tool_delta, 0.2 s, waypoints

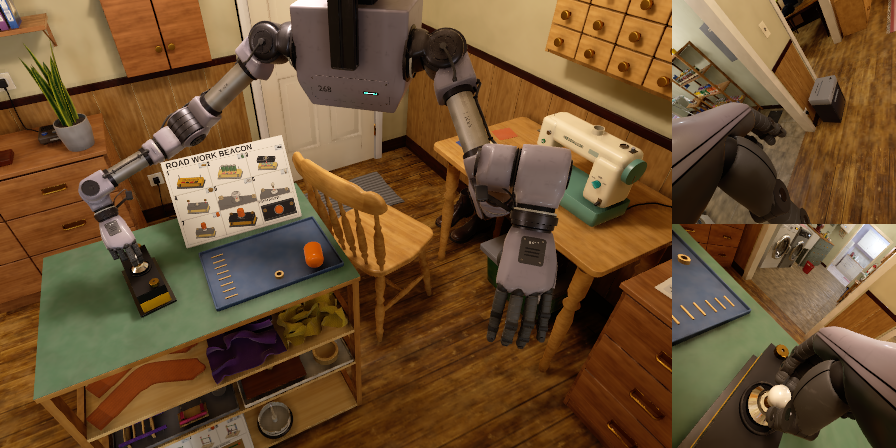R -650 920 962, 0 100 0, 61 0 -79, 27, tips 15 26 124, 22 69 125, 5 67 125, -11 40 66, -27 38 60. L 237 580 460, 0 100 0, 34 0 94, 96, tips 15 12 123, 26 -105 124, 5 -106 125, -16 -106 122, -40 -102 103. Base. Camera 1050, -3 65 76, 100 5 0

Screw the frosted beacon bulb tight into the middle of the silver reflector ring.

R500500500500500501493t500504500i500496500m500496500r500500500l500500501 L500500500 B500500500
